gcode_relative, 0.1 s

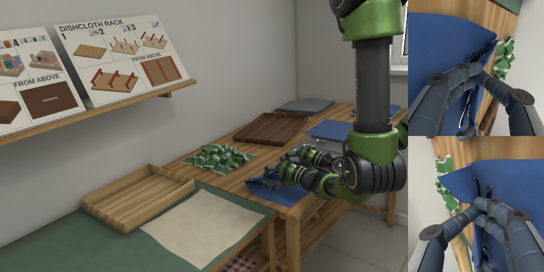R 469 -69 40, 88 -1 -48, -48 0 -88, 0, tips 0 -5 145, 12 6 148, -12 1 146. L 468 65 38, 87 -1 -49, 49 0 87, 0, tips 0 6 145, 12 1 146, -12 -5 147. Base. Camera -179 923 635, 70 -62 -35, -69 -71 -12

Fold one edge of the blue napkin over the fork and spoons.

T1 G91 G1 X-1.9 Y0.3 Z-1.2 A0.2 B-0.2 C0.0 S0.0
T2 G91 G1 X-1.7 Y0.0 Z-1.2 A0.0 B-0.3 C0.0 S0.0
